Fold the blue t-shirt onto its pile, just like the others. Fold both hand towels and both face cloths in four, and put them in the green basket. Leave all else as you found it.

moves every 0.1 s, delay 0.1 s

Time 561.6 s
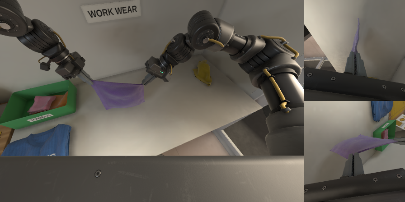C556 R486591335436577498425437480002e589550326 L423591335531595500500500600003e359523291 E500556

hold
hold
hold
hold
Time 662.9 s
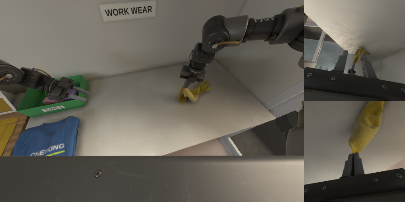C556 R545609349495599509597507475003e600521317 L408611330579561500500500600034e342546268 E500556

R493465497501508506500
R493465497500509506500
R492465496500509506500
R490464496501509506500
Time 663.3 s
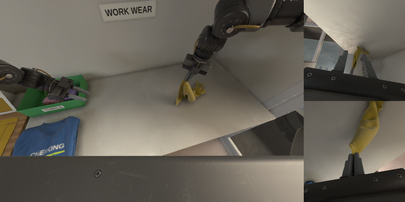C556 R542594348488599511592515464003e603514312 L408611330579561500500500600034e342546268 E500556

R489464495501509506500
R490465495500508506500
R490466495500508506500e503483489
R490465495500509506500
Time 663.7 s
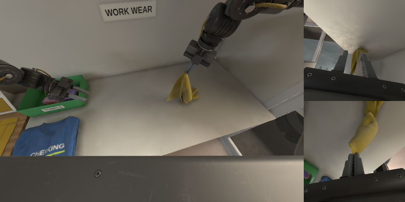C556 R537579346481597514585523453003e605508308 L408611330579561500500500600034e342546268 E500556

R490466494501509506500
R490467495501509506500
R490467496501509507500e502483486
R491469496500509507500e501479484
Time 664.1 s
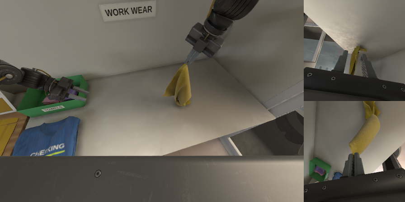C556 R533565344474595518575531442003e606501303 L408611330579561500500500600034e342546268 E500556

R492469496500508506500e501482485
R492471497500508506500e501488490
R492472497499507506500
R493473498498507506500
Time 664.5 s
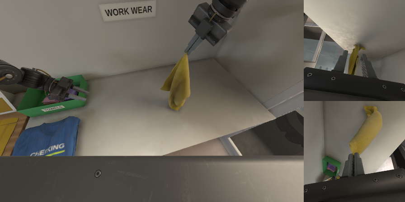C556 R530553342469593521565537434003e606495298 L408611330579561500500500600034e342546268 E500556

R493474498498507506500
R493474498499507505500
R493474497499506505500
R494474497498507506500
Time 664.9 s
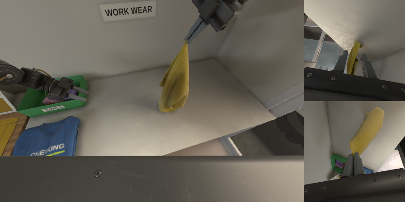C556 R527542341464590522555540427003e606492295 L408611330579561500500500600034e342546268 E500556

R494475497498507506500
R495477498499507506500
R495478498499506505500
R496482499499505504500
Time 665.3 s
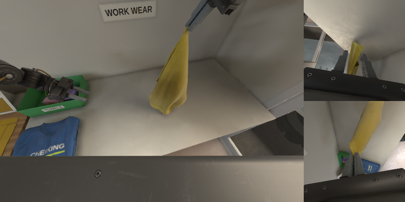C556 R524532340458588524544543421003e606490293 L408611330579561500500500600034e342546268 E500556

R496487499499504503500
hold
R499498500500501501500
hold
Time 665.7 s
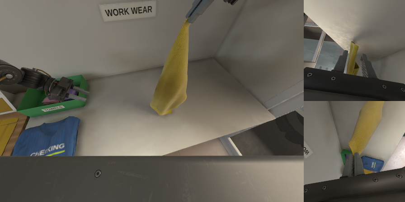C556 R523529340457587525540543419003e605489293 L408611330579561500500500600034e342546268 E500556

hold
hold
hold
hold
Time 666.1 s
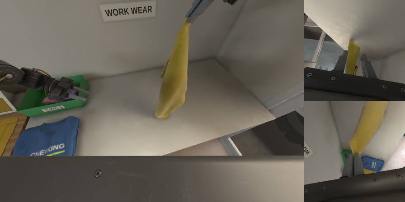C556 R523529340457587525540544419003e605489293 L408611330579561500500500600034e342546268 E500556

hold
hold
hold
hold
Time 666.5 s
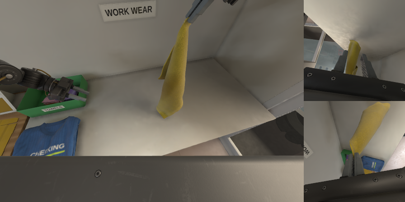C556 R523529340457587525540544419003e605489293 L408611330579561500500500600034e342546268 E500556

hold
hold
hold
hold
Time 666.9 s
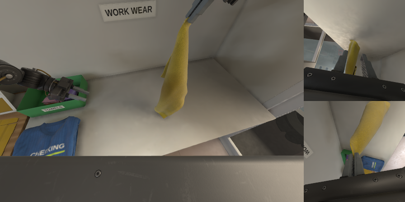C556 R523529340457587525540544419003e605489293 L408611330579561500500500600034e342546268 E500556

hold
hold
hold
hold
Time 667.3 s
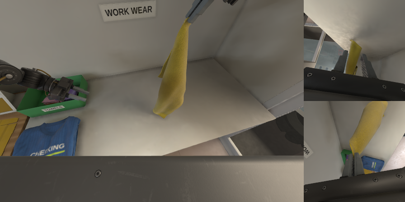C556 R523529340457587525540544419003e605489293 L408611330579561500500500600034e342546268 E500556

hold
hold
hold
hold
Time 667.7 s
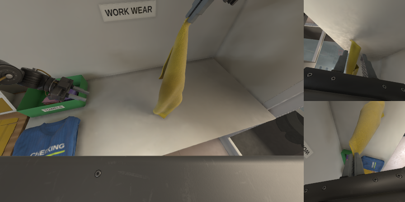C556 R523529340457587525540544419003e605489293 L408611330579561500500500600034e342546268 E500556

hold
hold
hold
hold
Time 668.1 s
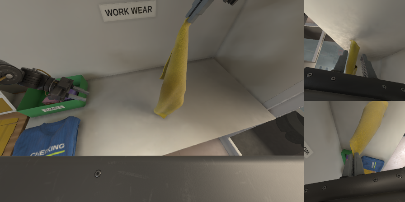C556 R523529340457587525540544419003e605489293 L408611330579561500500500600034e342546268 E500556

hold
hold
hold
hold
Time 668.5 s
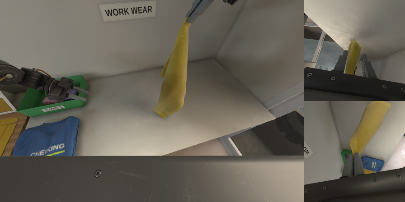C556 R523529340457587525540544419003e605489293 L408611330579561500500500600034e342546268 E500556

hold
hold
hold
hold
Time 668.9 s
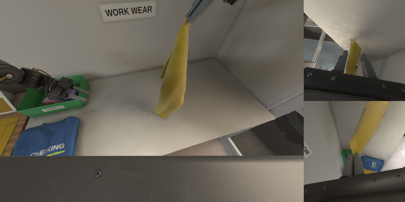C556 R523529340457587525540544419003e605489293 L408611330579561500500500600034e342546268 E500556

hold
hold
hold
hold
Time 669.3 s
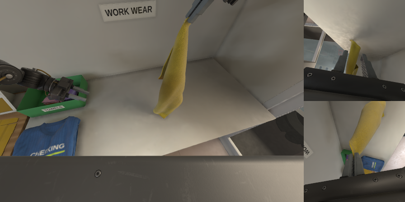C556 R523529340457587525540544419003e605489293 L408611330579561500500500600034e342546268 E500556

hold
hold
hold
hold
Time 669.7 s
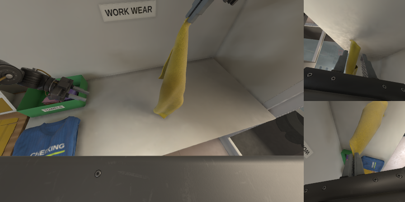C556 R523529340457587525540544419003e605489293 L408611330579561500500500600034e342546268 E500556

hold
hold
hold
hold
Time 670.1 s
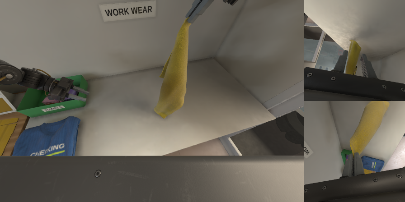C556 R523529340457587525540544419003e605489293 L408611330579561500500500600034e342546268 E500556

hold
hold
hold
hold
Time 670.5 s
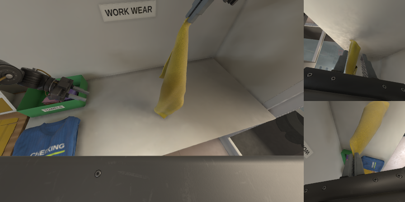C556 R523529340457587525540544419003e605489293 L408611330579561500500500600034e342546268 E500556

hold
hold
hold
hold
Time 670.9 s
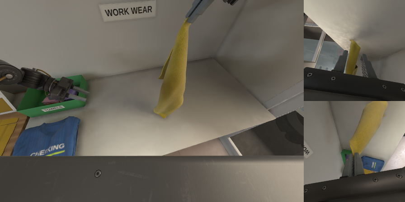C556 R523529340457587525540544419003e605489293 L408611330579561500500500600034e342546268 E500556

hold
hold
hold
hold
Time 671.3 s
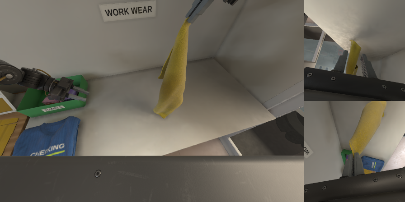C556 R523529340457587525540544419003e605489293 L408611330579561500500500600034e342546268 E500556

hold
hold
hold
hold
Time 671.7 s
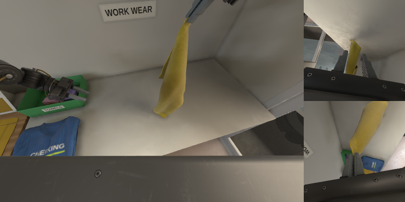C556 R523529340457587525540544419003e605489293 L408611330579561500500500600034e342546268 E500556

hold
hold
hold
hold
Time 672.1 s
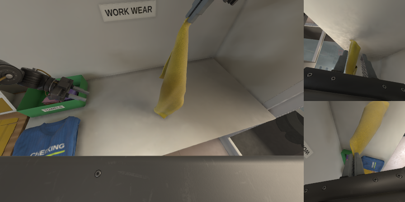C556 R523529340457587525540544419003e605489293 L408611330579561500500500600034e342546268 E500556

hold
hold
L508498501500500499500
L516495503500500498500
L526492506500500496500
